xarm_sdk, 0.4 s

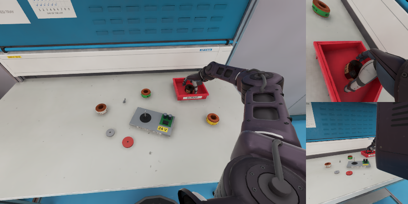R 537 -507 26, 0 0 -100, 99 12 0, 80, tips 12 -8 104, 20 84 105, 5 86 106, -8 34 50, -18 34 45. Base. Head -28 48. Camera 120 -41 557, 59 -31 -74, -47 -88 0
arm.set_servo_cartesian([536.6, -507.2, 26.4, -179.9, 0.0, 96.7])
arm.set_gripper_position(847)
arm.move_thumb(12.1, -7.9, 103.5)
arm.move_index(20.0, 84.4, 105.3)
arm.move_middle(4.8, 85.5, 105.8)
arm.move_ring(-8.0, 34.3, 49.7)
arm.move_little(-18.4, 33.8, 44.6)
base.move(0.0, 0.0, 0.0)
head.move(-28.0, 47.9)

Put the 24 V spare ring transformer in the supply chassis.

arm.set_servo_cartesian([536.5, -506.8, 30.1, -179.8, 0.0, 96.7])
arm.set_gripper_position(850)
arm.move_thumb(12.8, -11.1, 103.1)
arm.move_index(20.0, 89.1, 104.3)
arm.move_middle(4.7, 90.9, 105.3)
arm.move_ring(-8.0, 34.1, 52.5)
arm.move_little(-17.9, 32.6, 48.5)
